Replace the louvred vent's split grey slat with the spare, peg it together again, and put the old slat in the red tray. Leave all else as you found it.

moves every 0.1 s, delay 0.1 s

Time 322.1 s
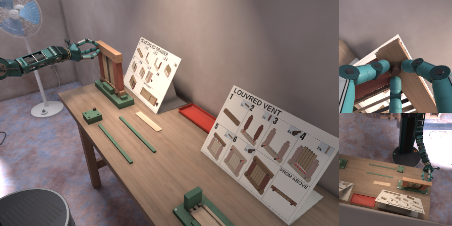C534 R398623598582500557550451429021t500481652i516509652m484509653e321606499

Rt500504500i496498500
Rt500504500i496498500m505497500
Rt500504500i500500499m500500499
Rt500510495i486492492m515491491
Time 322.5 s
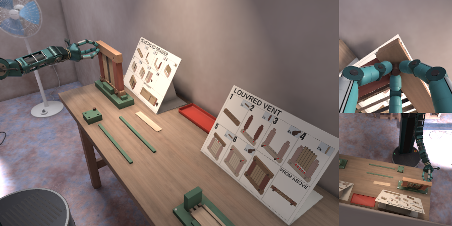C534 R398623598582500557550451429013t500485653i514508653m487507654e321606499

Rt500521487i472484479m528484478
R501500500t500528480i463479468m537479467
hold
Rm535480469
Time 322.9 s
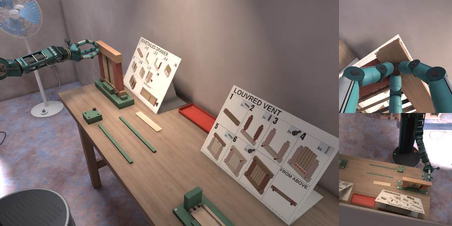C534 R398623598582500557550451429009t500488651i512507652m489506652e321606499

Rt500526482
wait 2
R498500498
R495500497
R494500496
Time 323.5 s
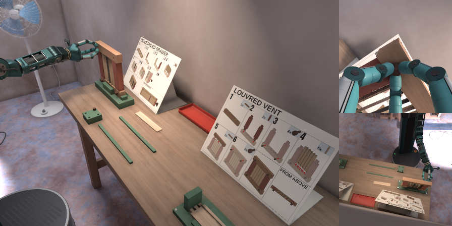C534 R398623597582500557550451429009t500488651i512507652m489506652e321606499

R494499496
R494499496
R494499496
R492500495
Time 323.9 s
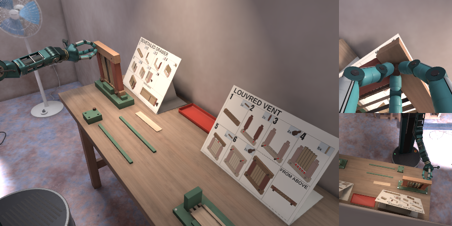C534 R396623596582500557550451429009t500488651i512507652m489506652e319607497

R489500492
R482500486
R478501481499500502500
R483507474499503508500i464480468m535481469
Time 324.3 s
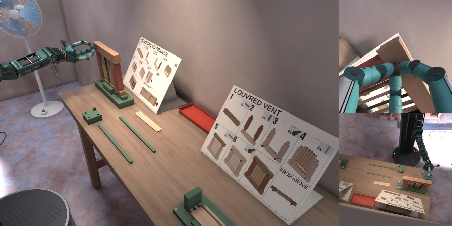C534 R392623593582500557550451429009t500488651i512507652m489506652e317608494

R494512471500505514500i464480468m535481469
R504516473500506517500i464480468m535481469
R509517475499507518500i464480468m535481469
R509516476498508518500t500525483i464480468m536482469
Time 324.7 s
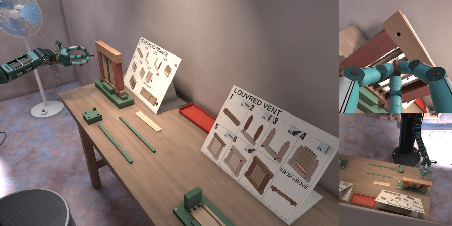C534 R389628581584517551554461425009t500489651i512507652m489506652e312610486

R507514476498508518500i464480468m536482469
R505514476498508518500i464480468m536482469
R505514476498508518500i464480468m536482469
R506513476498508518500i464480468m536482469
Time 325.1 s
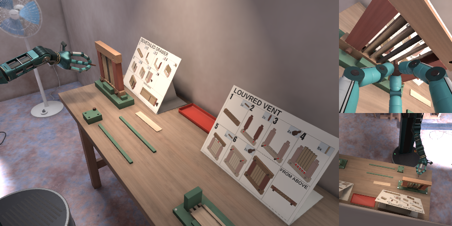C534 R392635571582541541554473420009t500488651i512507652m489506652e311610484

R507513477498509517500i464480468m536482469
R506512477498509517500i463480468m536482469
R504512477498509517500i463480468m536482469
R503511477498509517500i463480468m536482469
